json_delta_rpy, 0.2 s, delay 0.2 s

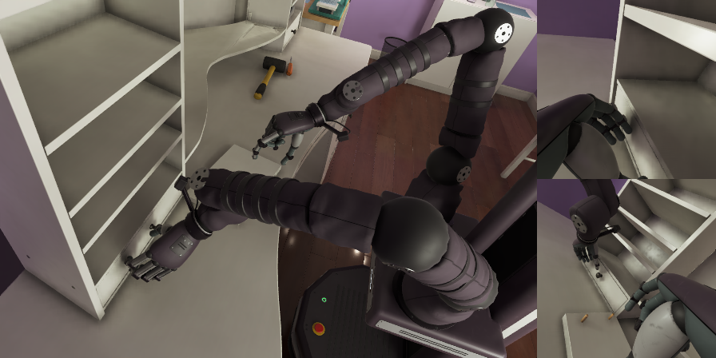R 539 -25 160, 31 20 -93, 74 57 37, 53, tips 15 -6 140, 15 89 140, 7 35 80, -9 32 70, -22 32 63. L 731 297 70, 67 -18 -72, -12 -98 14, 60, tips 15 -5 140, 21 -81 141, 4 -79 141, -12 -79 136, -27 -82 121. Camera 432 687 765, 10 -72 -69, -95 -28 16

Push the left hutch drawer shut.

{"right": {"position": {"x": -0.6, "y": 0.3, "z": 0.6}, "grip": 0.46}, "left": {"position": {"x": -28.7, "y": -9.2, "z": 22.7}, "rotation": {"roll": 3.3, "pitch": 3.3, "yaw": -2.0}, "grip": 0.66, "index": {"index_x": -3.0, "index_y": 16.6, "index_z": 2.3}}}
